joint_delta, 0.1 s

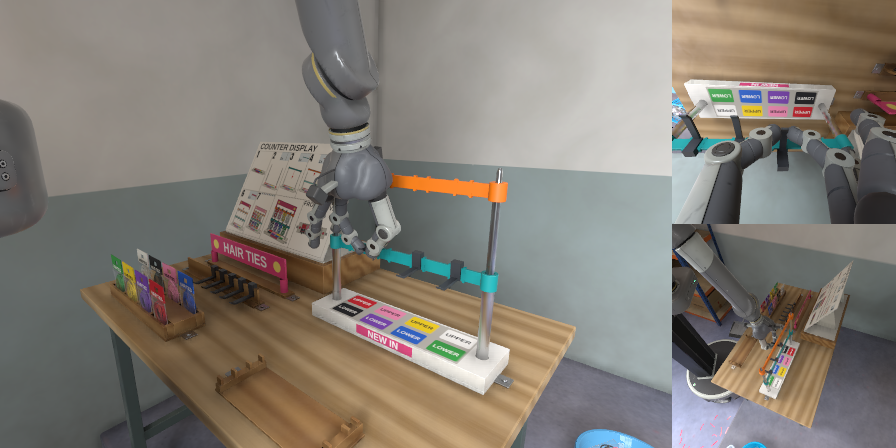R joints 37 38 12 118 -23 10 -74, 561 -228 179, 29 -7 -95, 45 89 7, 5, tips 0 -15 176, 30 95 176, 0 13 178, -30 94 177. Torso joints 869. Base. Camera -41 -343 375, 93 26 -25, 26 -96 -1

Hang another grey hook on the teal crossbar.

R494505489491542500457495t500506498i500500500m500490496r500500500 T499 B500500500
